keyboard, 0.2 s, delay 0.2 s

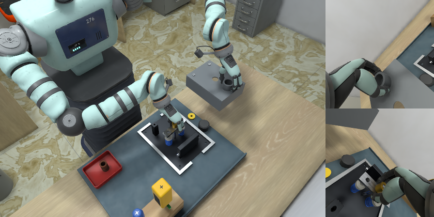R 5 772 509, -2 100 0, 67 2 -74, 21, tips 12 22 104, 18 55 105, 4 56 105. L 201 653 606, -1 100 2, -66 -3 75, 32, tips 12 -17 104, 17 -61 105, 3 -62 105. Base. Camera 877, -4 79 61, 100 5 0

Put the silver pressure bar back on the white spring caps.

R> f5 w1 x15 L> x15
